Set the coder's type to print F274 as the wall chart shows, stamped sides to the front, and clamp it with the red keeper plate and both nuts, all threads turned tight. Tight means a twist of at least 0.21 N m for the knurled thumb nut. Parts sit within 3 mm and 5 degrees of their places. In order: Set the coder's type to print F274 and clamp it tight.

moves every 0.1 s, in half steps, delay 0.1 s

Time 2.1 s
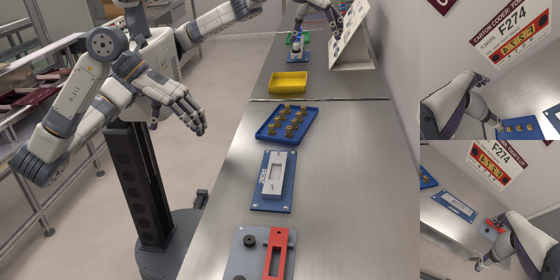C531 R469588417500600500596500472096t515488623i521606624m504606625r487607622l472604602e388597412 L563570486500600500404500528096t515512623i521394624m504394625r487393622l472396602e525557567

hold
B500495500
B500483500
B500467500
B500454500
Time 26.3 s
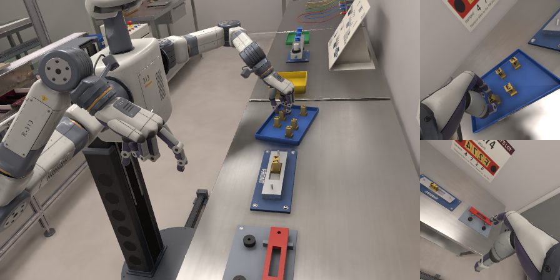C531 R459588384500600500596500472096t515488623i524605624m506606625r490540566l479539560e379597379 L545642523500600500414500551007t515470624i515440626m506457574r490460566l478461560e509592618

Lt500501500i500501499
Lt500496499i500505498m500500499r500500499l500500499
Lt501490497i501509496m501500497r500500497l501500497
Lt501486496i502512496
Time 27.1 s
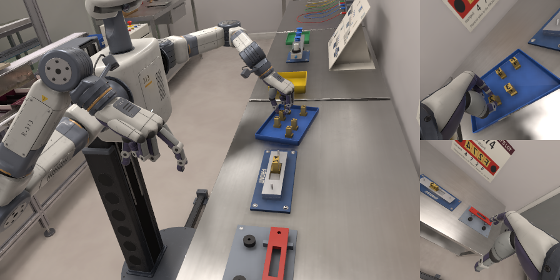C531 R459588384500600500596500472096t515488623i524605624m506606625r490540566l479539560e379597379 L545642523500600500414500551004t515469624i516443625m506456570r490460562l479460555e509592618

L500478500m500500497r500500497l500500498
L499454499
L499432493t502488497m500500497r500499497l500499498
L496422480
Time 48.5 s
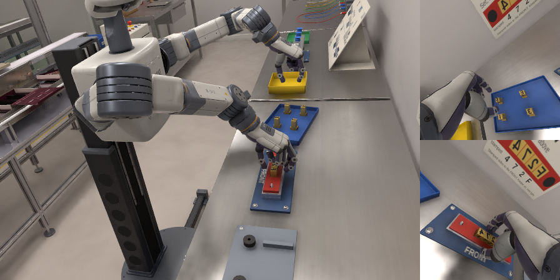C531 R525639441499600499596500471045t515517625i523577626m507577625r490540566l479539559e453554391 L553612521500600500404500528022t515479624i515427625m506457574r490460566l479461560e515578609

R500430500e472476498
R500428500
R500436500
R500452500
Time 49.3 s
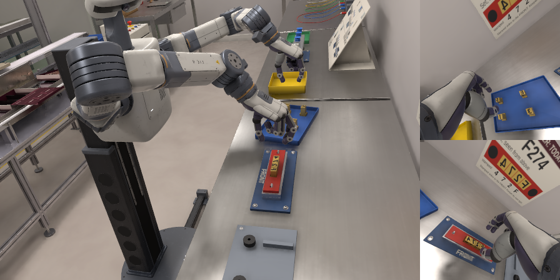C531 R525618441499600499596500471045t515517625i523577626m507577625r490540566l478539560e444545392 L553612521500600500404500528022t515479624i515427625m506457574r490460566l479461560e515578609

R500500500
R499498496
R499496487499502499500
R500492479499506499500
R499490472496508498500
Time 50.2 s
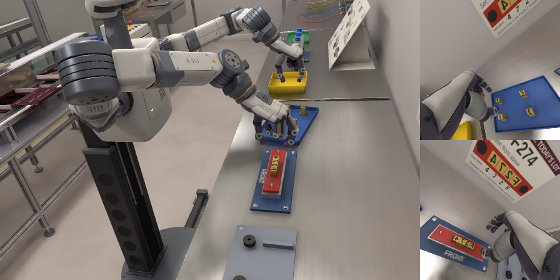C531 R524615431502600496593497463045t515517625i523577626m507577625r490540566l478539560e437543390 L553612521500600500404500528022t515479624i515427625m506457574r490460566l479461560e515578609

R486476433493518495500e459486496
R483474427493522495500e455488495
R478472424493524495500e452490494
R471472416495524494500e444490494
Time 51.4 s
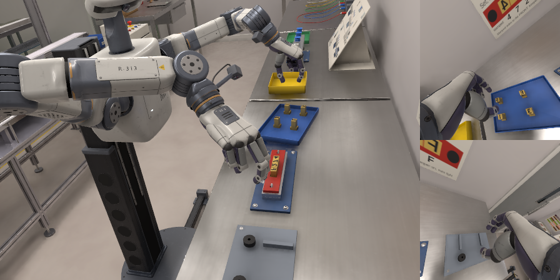C531 R501600380509599487558484420045t515517625i523577626m507577625r490540566l478539560e400544386 L553612521500600500404500528022t515479624i515427625m506457574r490460566l479461560e515578609

R437508435509528495500e441534494
R440516444509526495500e447540491
R445522453512524495500
R450530462514522495500e457550490
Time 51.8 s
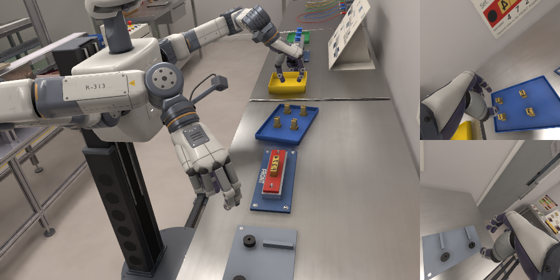C531 R489601368511599491542487410045t515517625i523577626m507577625r490540566l478539560e390551384 L553612521500600500404500528022t515479624i515427625m506457574r490460566l479461560e515578609

R456536469514520495500e465554491
R466540480514518495500e474556489
R472544487516516497500e481558488
R483544496516512499500e490560485
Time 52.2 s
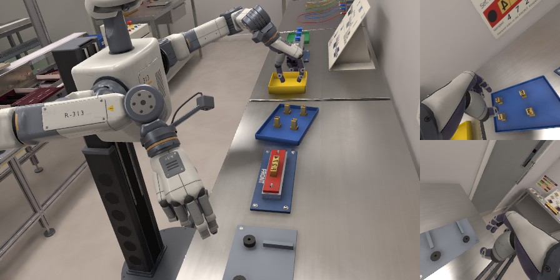C531 R479610361516599502527498404045t515517625i523577626m507577625r490540566l478539560e381565381 L553612521500600500404500528022t515479624i515427625m506457574r490460566l479461560e515578609

R491546502516508499500e498560486
R501544510516506499500e504556486
R507542517514504501500e514554485
R516538524513502502500e521550484
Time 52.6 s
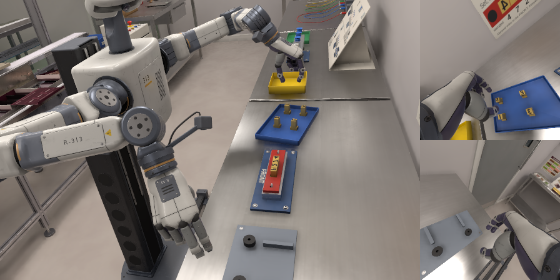C531 R478619363517598513521509403045t515517625i523577626m507577625r490540566l478539560e381577378 L553612521500600500404500528022t515479624i515427625m506457574r490460566l479461560e515578609

R522534528511500501500e526546485
R527530530510498502500e529540485
R529522530507496502500e533530486
R531518532505494503500e538522488
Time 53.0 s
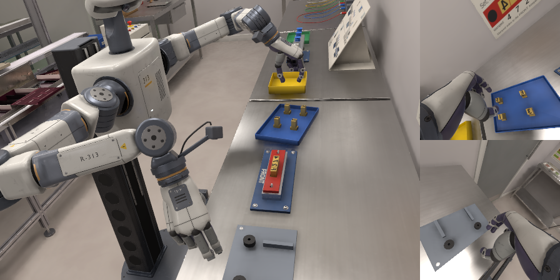C531 R482626368516597520521516404045t515517625i523577626m507577625r490540566l478539560e386584376 L553612521500600500404500528022t515479624i515427625m506457574r490460566l479461560e515578609

R532512533503494503500
R532508533501494504500
R531504532498492504500
R530498527497492505500
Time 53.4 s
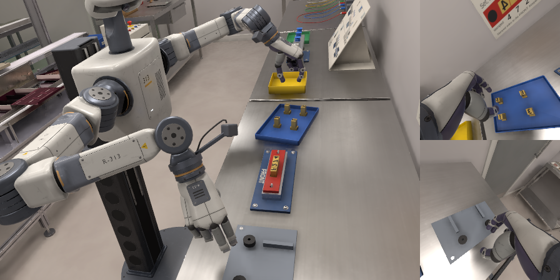C531 R489629375513596523525519405045t515517625i523577626m507577625r490540566l478539560e395589374 L553612521500600500404500528022t515479624i515427625m506457574r490460566l479461560e515578609

R527494524496494504500
R523492523494494505500
R521490521491494505500
R520488517491494505500
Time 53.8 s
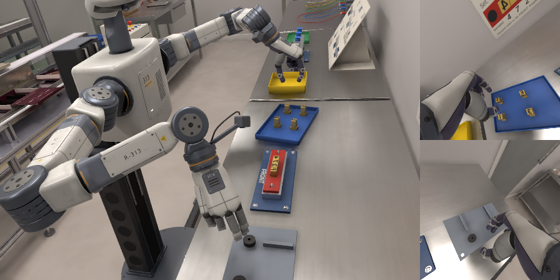C531 R494628381508598520529517406045t515517625i523577626m507577625r490540566l478539560e404594372 L553612521500600500404500528022t515479624i515427625m506457574r490460566l479461560e515578609

R518486514490496504500e529480496
R515484511490496504500e511406501 Le499498499
R511482506490498504500e510408502
R507482505490498504500e511430503
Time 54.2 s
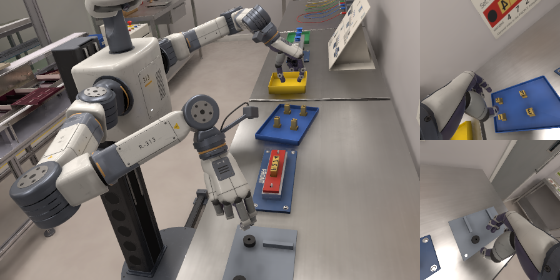C531 R498625384504599513532511406045t515517625i523577626m507577625r490540566l478539560e411587372 L553612521500600500404500528022t515479624i515427625m506457574r490460566l479461560e515578609

R506478500488500505500e514446504
R507478499488500505500e517462504
R506486500490500504500e513476502
R503488500493500501500e511484503
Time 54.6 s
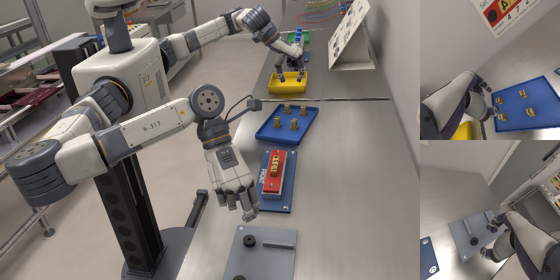C531 R500621384502600507532506406045t515517625i523577626m507577625r490540566l478539560e414579373 L553612521500600500404500528022t515479624i515427625m506457574r490460566l479461560e515578609

R503488500493500501500e507486502
R501490499e508488503
R501492499496500501500e504490502
R501494499e504492502
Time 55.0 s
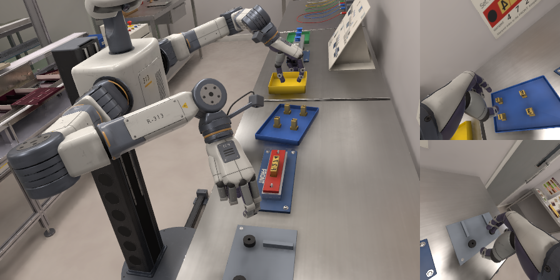C531 R500619384500600502532501405045t515517625i523577626m507577625r490540566l478539560e415575373 L553612521500600500404500528022t515479624i515427625m506457574r490460566l479461560e515578609

hold
hold
hold
R500516500499500501500
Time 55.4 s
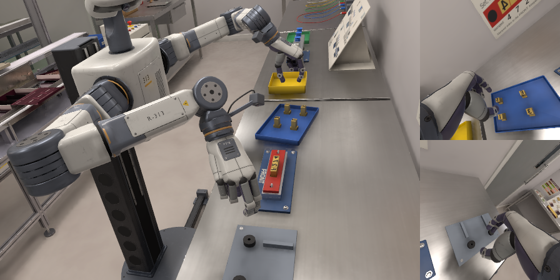C531 R500618384500600500532500405045t515517625i523577626m507577625r490540566l478539560e416575373 L553612521500600500404500528022t515479624i515427625m506457574r490460566l479461560e515578609

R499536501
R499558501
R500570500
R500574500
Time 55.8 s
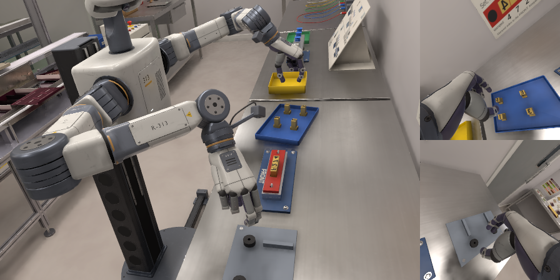C531 R500627384499600500532500405045t515517625i523577626m507577625r490540566l478539560e416577373 L553612521500600500404500528022t515479624i515427625m506457574r490460566l479461560e515578609

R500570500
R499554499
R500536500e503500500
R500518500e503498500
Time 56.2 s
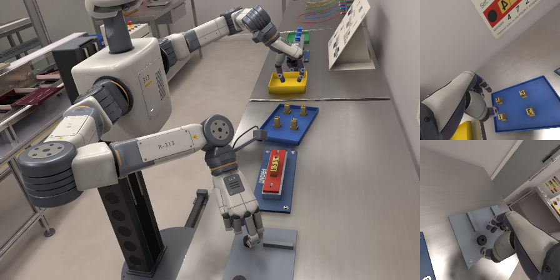C531 R500641384499600500532500405045t515517625i523577626m507577625r490540566l478539560e417580373 L553612521500600500404500528022t515479624i515427625m506457574r490460566l479461560e515578609

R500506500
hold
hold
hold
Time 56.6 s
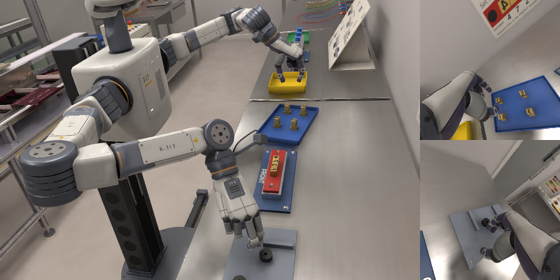C531 R500642384500600500532500405045t515517625i523577626m507577625r490540566l478539560e417580373 L553612521500600500404500528022t515479624i515427625m506457574r490460566l479461560e515578609

hold
hold
R511498485
R522496467
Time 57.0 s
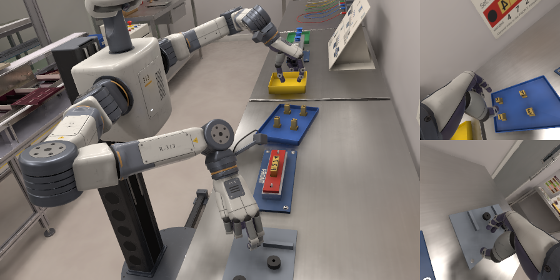C531 R500642383500600500532500405045t515517625i523577626m507577625r490540566l478539560e417580373 L553612521500600500404500528022t515479624i515427625m506457574r490460566l479461560e515578609

R535494452
R540492446
R534494451
R523496466
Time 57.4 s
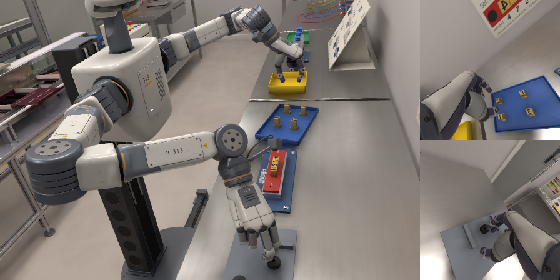C531 R508640372499600500532500405045t515517625i523577626m507577625r490540566l478539560e420580373 L553612521500600500404500528022t515479624i515427625m506457574r490460566l479461560e515578609

R512496481
hold
R500500500
hold
R501502499t500505500i500494500m500495500
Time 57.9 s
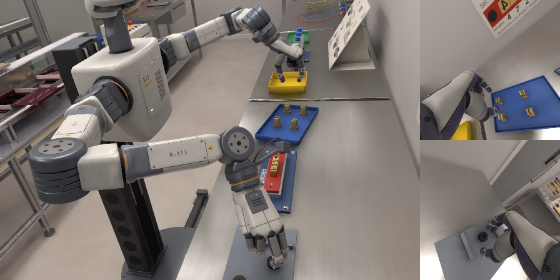C531 R510640370500600500532500405045t515517625i523577626m507577625r490540566l478539560e421580373 L553612521500600500404500528022t515479624i515427625m506457574r490460566l479461560e515578609

R505512493
R509524489t500505500i500493500m500495500
R508530491t500505500i500493500m500494500e513500502
R504528496t500505500i500493500m500495500
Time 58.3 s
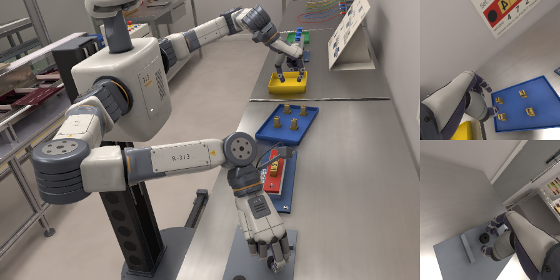C531 R511644368499600500532500405033t515522625i523569626m507570626r490540566l478539560e423580373 L553612521500600500404500528022t515479624i515427625m506457574r490460566l479461560e515578609

R500516500t500505500i500493500m500494500
R499506501t500505500i500493500m500494500
Rt500505500i500493500m500494500
Rt500501500m500497500
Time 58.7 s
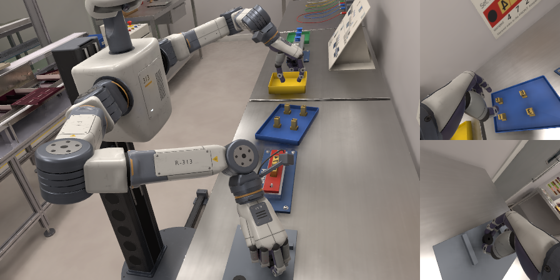C531 R511646368500600500532500405022t515526625i524562626m507564626r490540566l478539560e423580373 L553612521500600500404500528022t515479624i515427625m506457574r490460566l479461560e515578609

Rt500507498i500496498m500498498r500500499l500500499
Rt501513496i499495497m499496497r500500497l501500497
Rt501518495i499494497m499494497
Rt501515496r500500497l501501497
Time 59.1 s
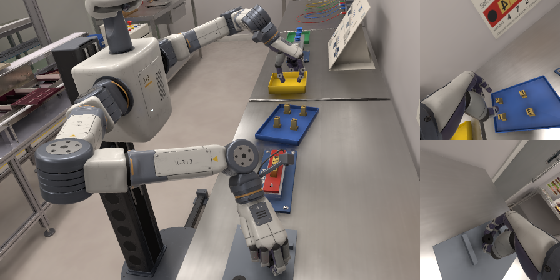C531 R511646368500600500532500405019t515528624i524560625m506564625r490540564l479539558e423580373 L553612521500600500404500528022t515479624i515427625m506457574r490460566l479461560e515578609

R500496500i498493498m500492498r500500497l501501497
R500478500m500492497
R501454501r500500497l500500498
R501432504t501514496i499493498r500500497l500500498
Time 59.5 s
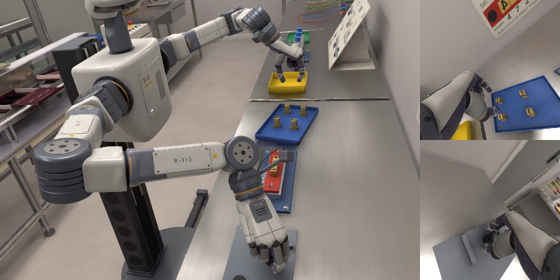C531 R511643368500600500532500405019t515528624i523560625m506564625r490540561l479540555e423580373 L553612521500600500404500528022t515479624i515427625m506457574r490460566l479461560e515578609

R502420511
R508434539r500501497l500501498e512474505
R514456570e533468510
R519480593
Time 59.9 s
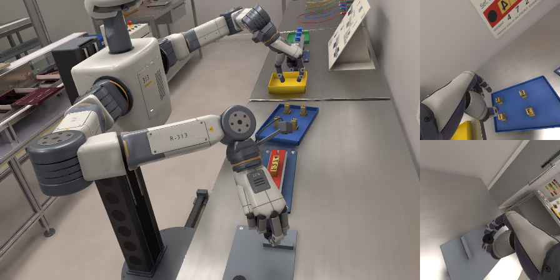C531 R512629374500600500532500405019t515528624i524560626m506563625r490540558l479540552e423576374 L553612521500600500404500528022t515479624i515427625m506457574r490460566l479461560e515578609

R522494606
R523502608r500501499l500501499
R522502606e572478527
R521500607e575476533
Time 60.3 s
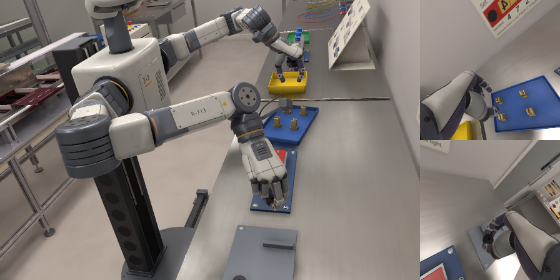C531 R517627396500600499532500405019t515528624i524560626m506563625r490541557l478541551e435572377 L553612521500600500404500528022t515479624i515427625m506457574r490460566l479461560e515578609

R522500609r499502499e578478540
R522500606e581486546
R523500608e579486550
R522500609e580488557
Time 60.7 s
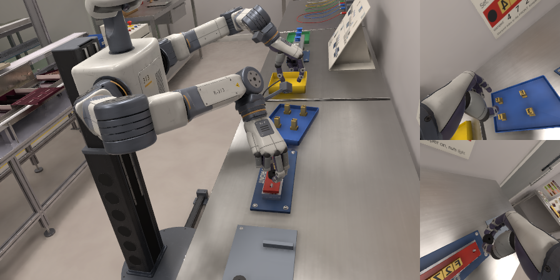C531 R522627419500600499532499405019t515528624i524560626m506563625r490543556l478542551e452567385 L553612521500600500404500528022t515479624i515427625m506457574r490460566l479461560e515578609

R521500607e577484565
R521500607e571466576
R521500605e566470580
R519500603e559470584
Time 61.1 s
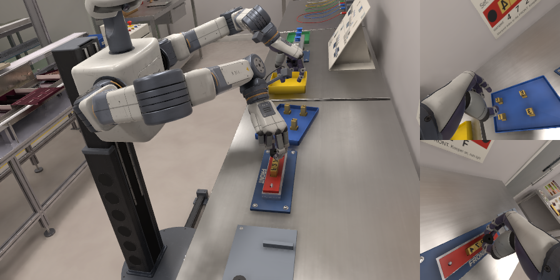C531 R526628442500600499532499405019t515528624i524560626m506563625r490543556l478542551e468563399 L553612521500600500404500528022t515479624i515427625m506457574r490460566l479461560e515578609

R520504595e550474584
R514512567e536488562
R508522536
R502518511
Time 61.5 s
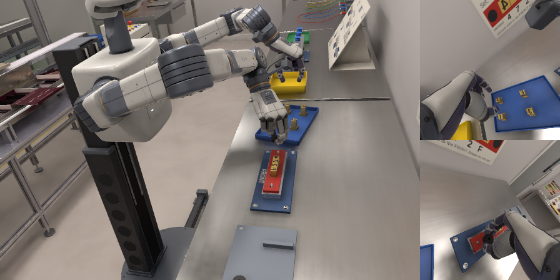C531 R530629460499600499532500405019t515528624i524560626m506563625r490543556l478542551e479558416 L553612521500600500404500528022t515479624i515427625m506457574r490460566l479461560e515579609

hold
R500500500
hold
hold
